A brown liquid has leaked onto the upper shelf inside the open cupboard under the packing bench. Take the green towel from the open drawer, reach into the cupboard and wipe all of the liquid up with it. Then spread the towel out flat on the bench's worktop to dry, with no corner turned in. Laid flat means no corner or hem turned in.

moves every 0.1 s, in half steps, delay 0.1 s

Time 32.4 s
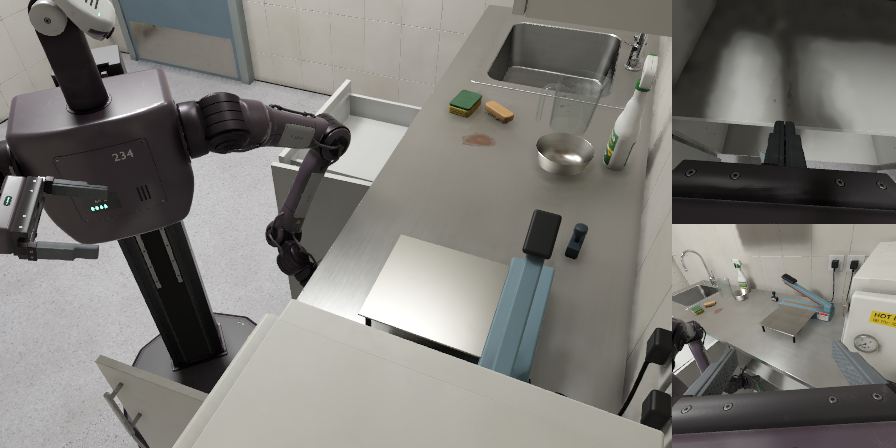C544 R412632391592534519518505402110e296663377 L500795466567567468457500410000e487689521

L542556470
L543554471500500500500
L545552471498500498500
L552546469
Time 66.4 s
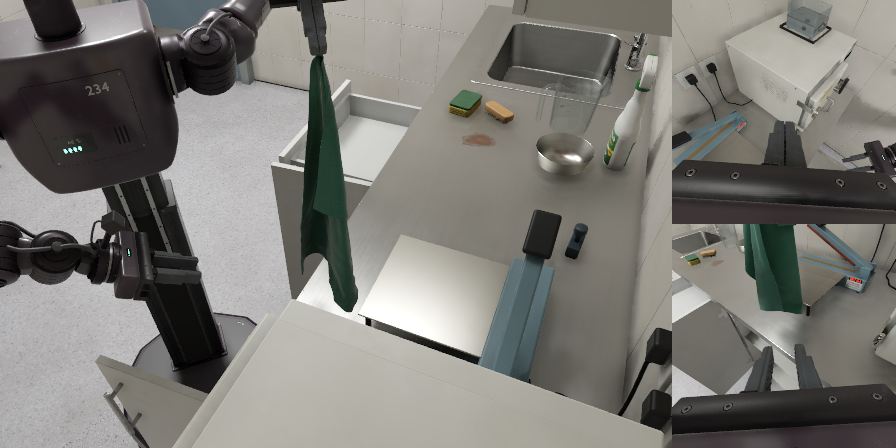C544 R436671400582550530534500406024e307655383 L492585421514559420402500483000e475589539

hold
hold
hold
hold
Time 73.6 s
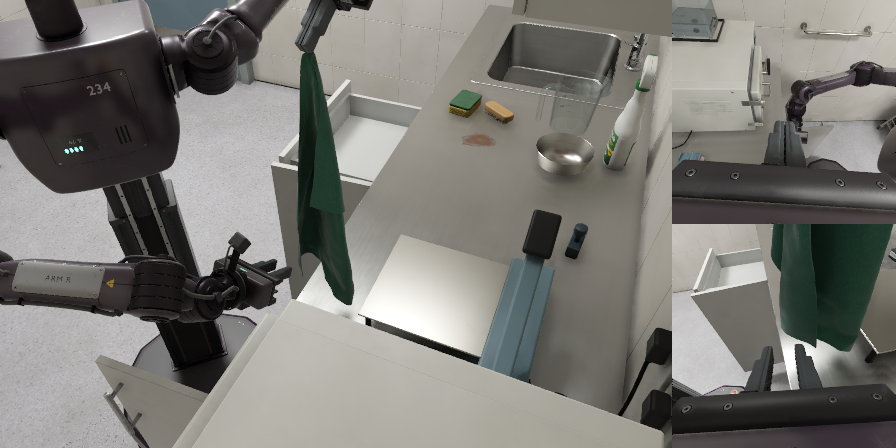C544 R468690417548550572583500444024e360647380 L486585423457559431415500553000e483588533

R522500473499508498500
R531500497
R530502519500500500500
R524502530500498500500
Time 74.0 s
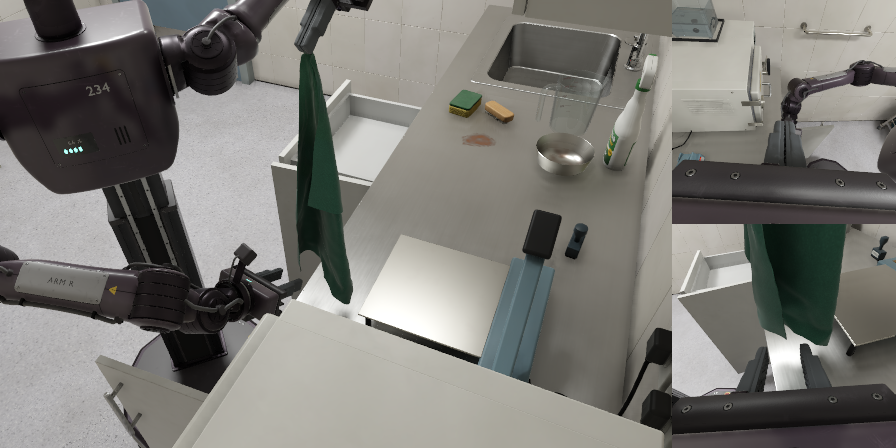C544 R473691412551550570581500441036e363645381 L486585423457559431415500553000e483588533

R516502532500496500500
R506502534500494500500
R498500535500492500500
R491500533500492500500
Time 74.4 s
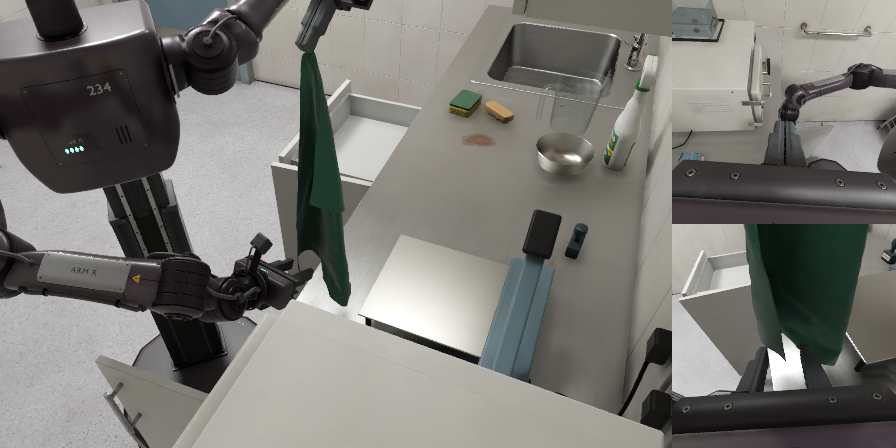C544 R476692420548550572583500444036e368644384 L486585423457559431415500553000e483588534

R488500532500490500500
R488500532500490500500e513504512
R490498529499492498500
R492500518
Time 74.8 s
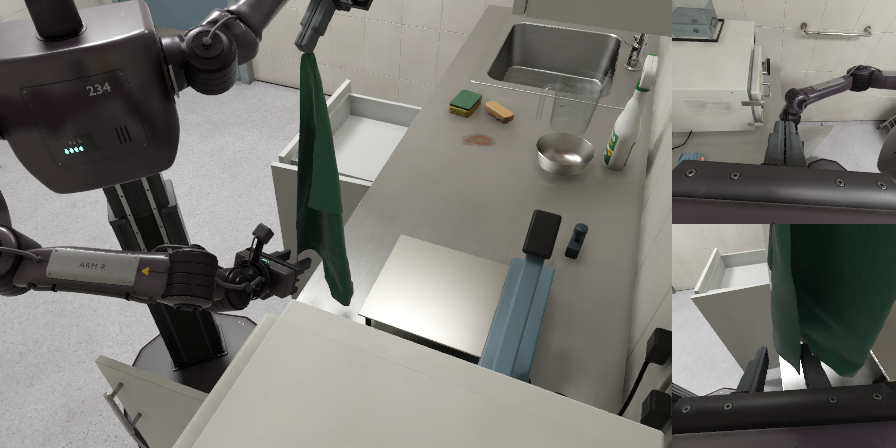C544 R475692426543550575587500450036e370645385 L486585423457559431415500553000e483588533

R494500507500498500500
hold
hold
hold
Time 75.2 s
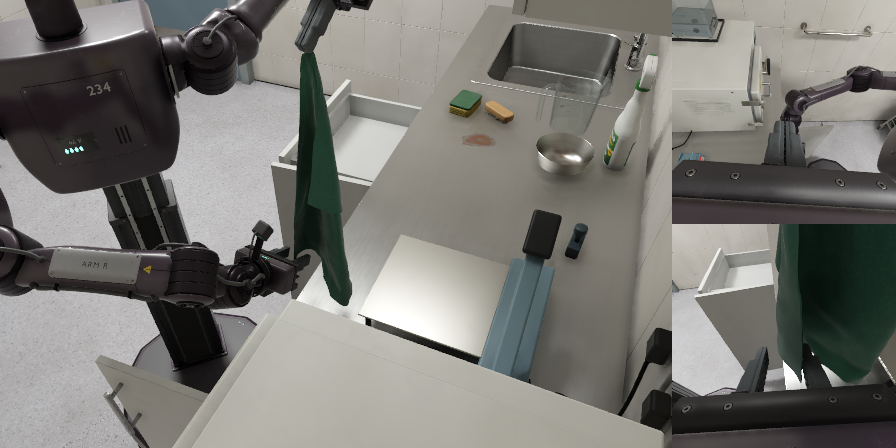C544 R474692428542550576587500451036e371646386 L486585423457559431415500553000e483588533

hold
hold
R495498504
hold
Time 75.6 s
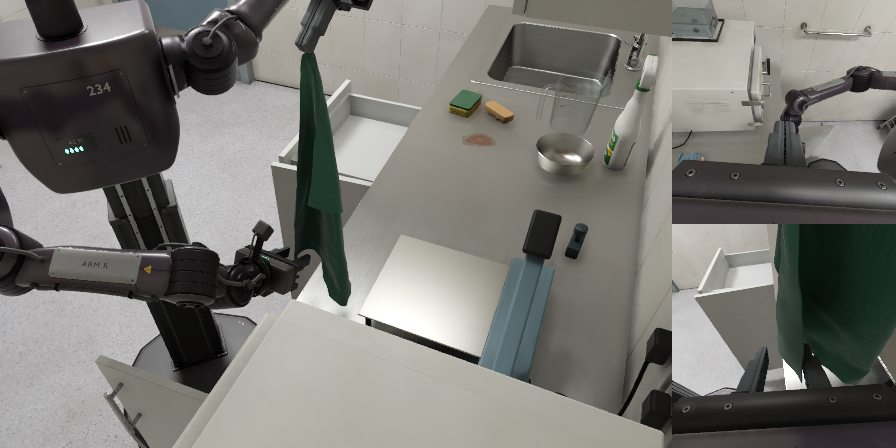C544 R474692428542550576587500451036e371646386 L486585423457559431415500553000e483588533

R496498501
hold
hold
hold
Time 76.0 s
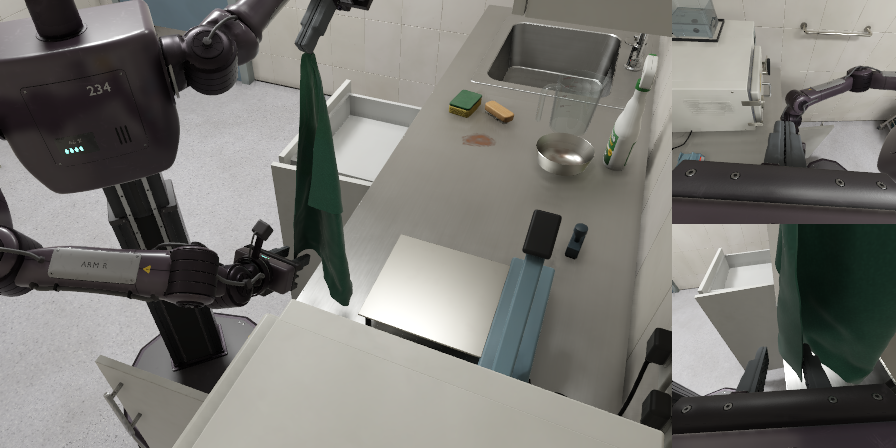C544 R474692428542550576587500451036e370646386 L486585423457559431415500553000e483588533

hold
R499498503500500500464
R501498504
R503500503
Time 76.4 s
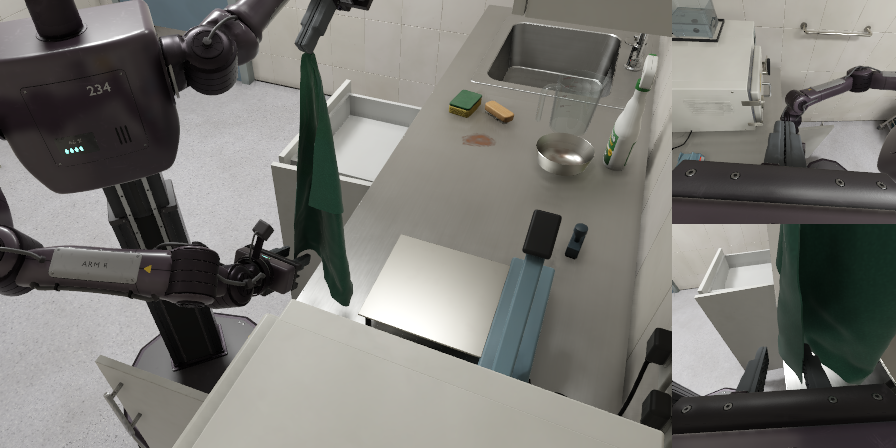C544 R475692428542550576587500451036e371646386 L486585423457559431415500553000e483588533

R503500503
R503498501
R501498502
hold
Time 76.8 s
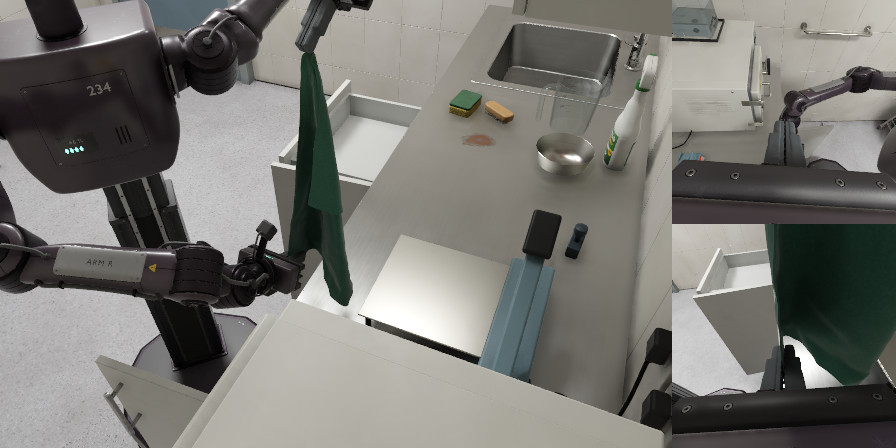C544 R476692428542550576587500451002e372645387 L486585423457559431415500553000e483588533

hold
hold
hold
hold
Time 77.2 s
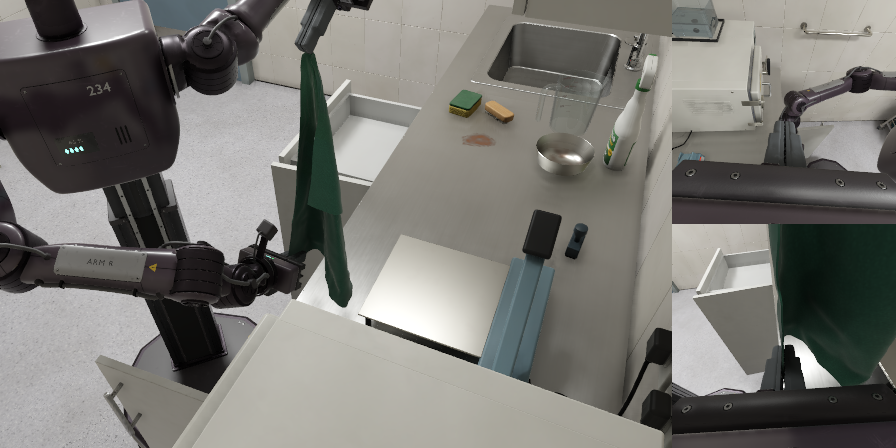C544 R476693428542550576587500451002e372645387 L486585423457559431415500553000e483588533

hold
hold
hold
hold
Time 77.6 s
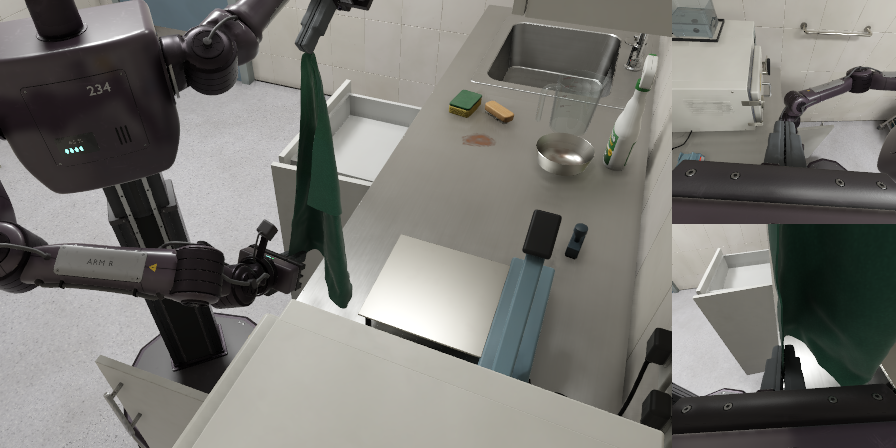C544 R476693428542550576587500451002e372645387 L486585423457559431415500553000e483588533

R495484498494510507500e487492488 L511486500500486500500
R493468492490520512500e473494480 L525476499503470501500
R491460493488526515500 L530472502503464501500
R490462495490528514500 L535472502503464501500
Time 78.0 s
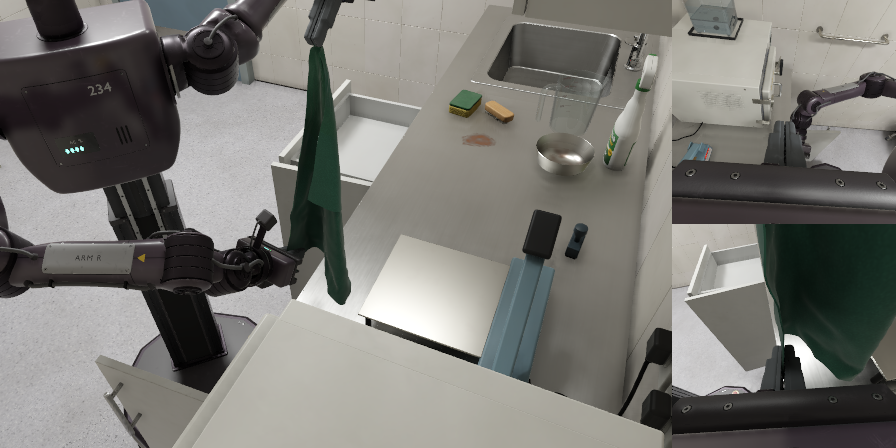C544 R476688427546556569582503443002e369644384 L491582422467559427408498540000e481587534

R492462496492528514500 L543474501503464501500
R495460498495528515500 L550478503501464502500
R494458502497530516500 L555482505498464501500
R493458505497532516500 L558484508498464501500
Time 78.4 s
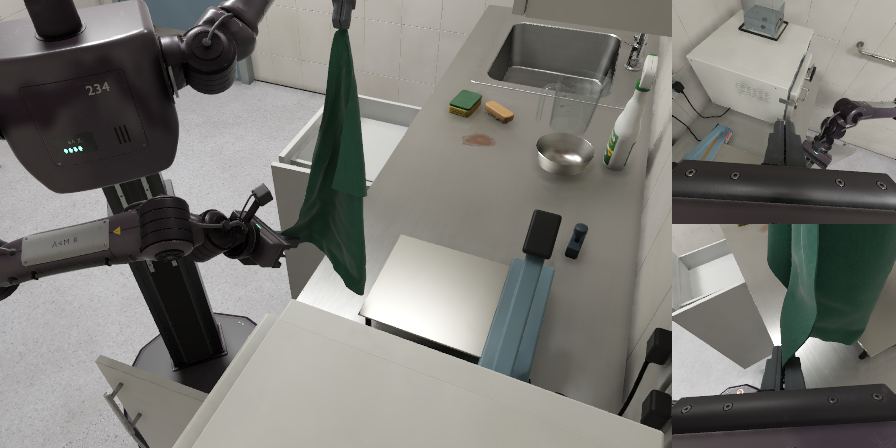C544 R474680426553565555567508426002e364644381 L501577423487560421401497514000e477583535

R492456507499532513500 L562486511496464501500
R493456509502534512500 L564488513494464502500
R492460514504534511500 L568494516494464502500e504502499
R494460517506532511500 L571500519496464500500e516512496
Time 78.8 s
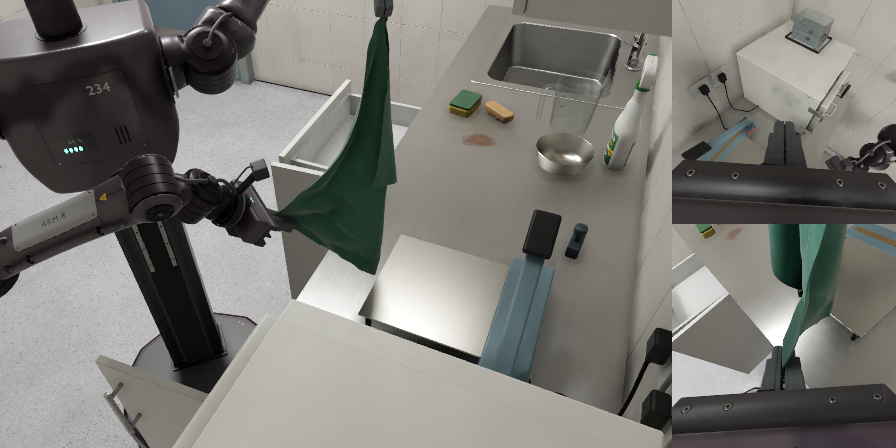C544 R473670427558571541545514412002e364641380 L516575425508558419401495486000e475581535

R495462517507530508500 L570508523496466500500e513514500
R495464517507530506500e515478501 L565514527496466500500e505514507
R495468517507528506500e514466497 L558518530495464498500e498516511
R495472517507524506500e514468497 L552522532495464498500
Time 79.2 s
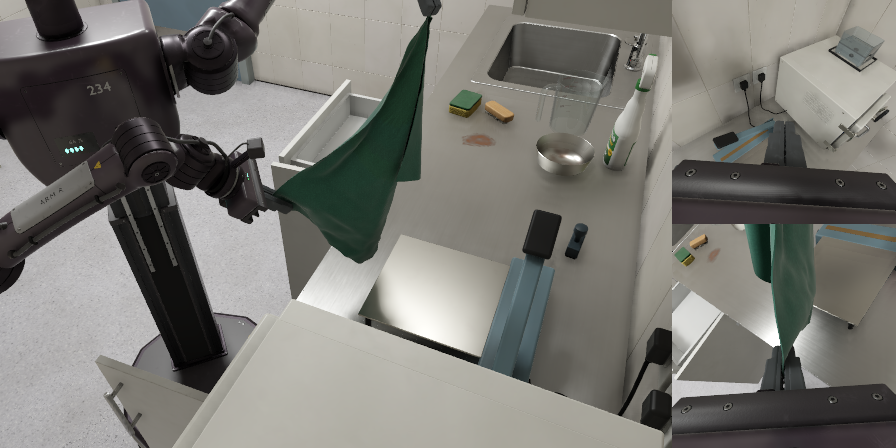C544 R473662431562573530523521405002e367638380 L532578430529555422408494461000e476584536

R497478514506520504500e513478500 L547526534497464499500
R498482511505518502500e513480501 L540530534498464501500e501516508
R501486508505516502500e511478502 L535532536500464500500e508522505
R502490506503512503500e511476500 L533534539500464500500e504516505
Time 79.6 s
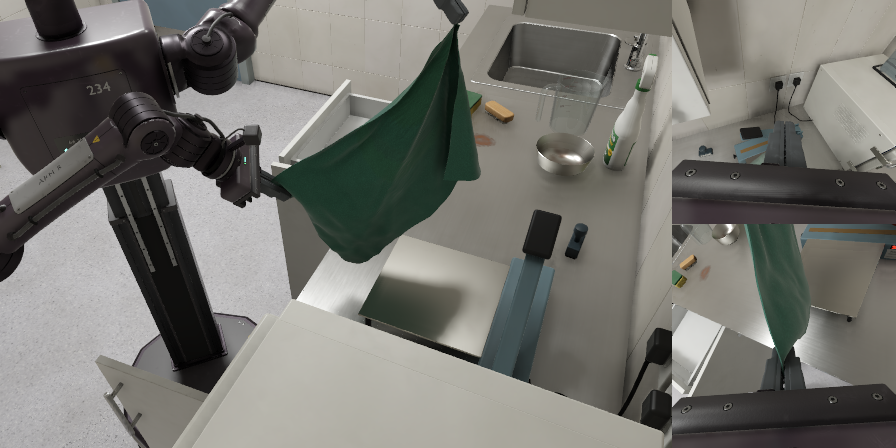C544 R473658433564573524506526404002e370631380 L544585438552553433424493435000e476589539

R502492506503508503500e508474499 L530534540501464502500
R501494504503506501500e506478500 L526534542503464501500
R501494502501506502500e506480500 L523536540503464501500
R503494501501504502500e506478500 L522538541501464502500
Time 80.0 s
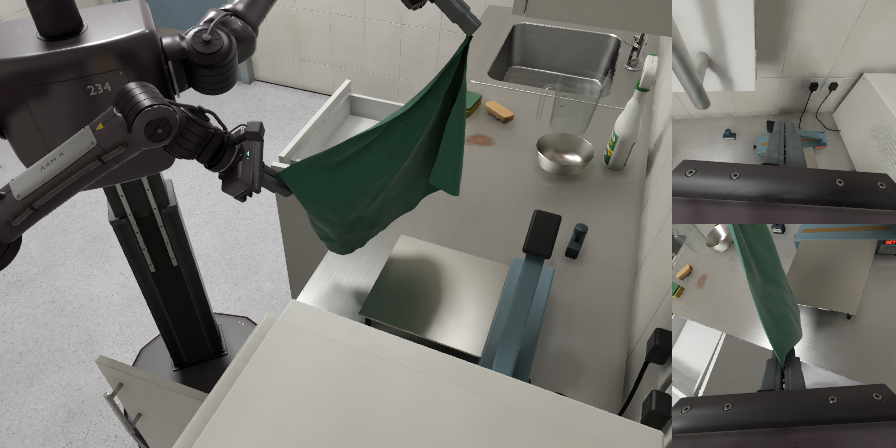C544 R474657434564574522501528404002e371627380 L550592446566554448442493419000e474589540

R505494502 L523542545501464504500
R506494504502500499500 L524542547503466503500
R506490504 L522546547503464501500
R504486505501496497500 L521552546503464501500
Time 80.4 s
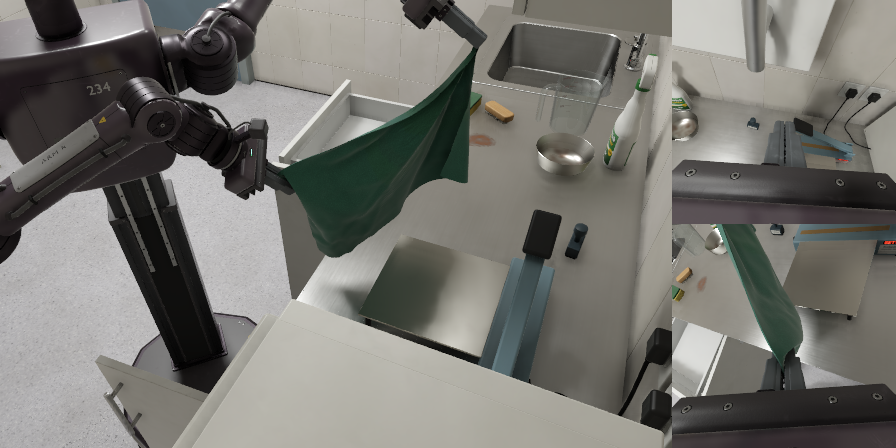C544 R476656434564574522500529404002e372624380 L556602455576556468466493406000e472587540

R505476507500494494500 L524558547502464499500
R507464512501492491500 L526566548504464499500
R505452524501488487500 L521570552506466493500
R504446535501484485500 L513572559509468490500
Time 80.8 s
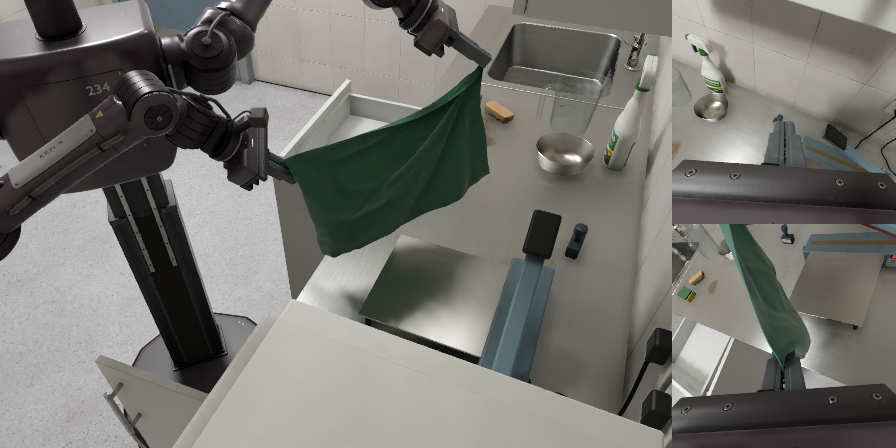C544 R478650436566571526507529405002e373623380 L562616465583556492493495400000e473584538

R503460542501484485500 L499562573513468489500
R500482547501486487500 L484552585514468491500e493468486
R500500547500488489500 L475544594515468494500
R501512544498490490500 L470540598516468496500
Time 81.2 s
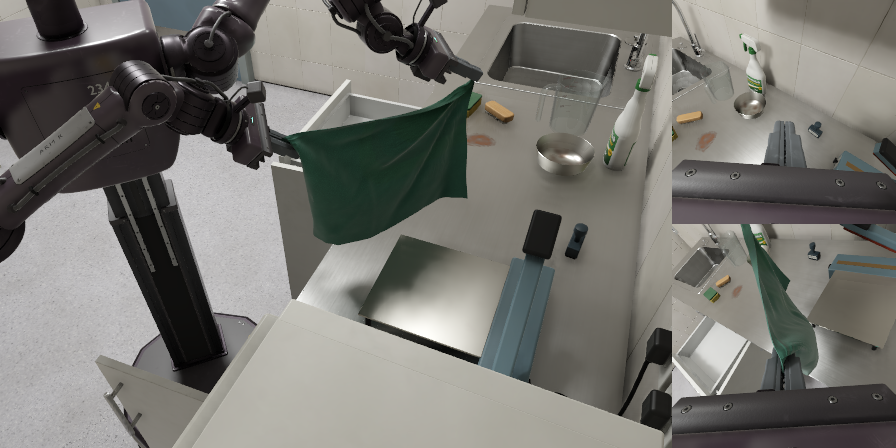C544 R479643445570563534520528406002e373623381 L561630482585549517517504402000e472580536

R503520542499490492500 L468538599515468499500e494466477
R502526540498492494500 L464536599515468501500e495456468
R501530538499492496500 L457534597513468501500e499450458
R501534538499492496500 L450532595513468501500e503444444
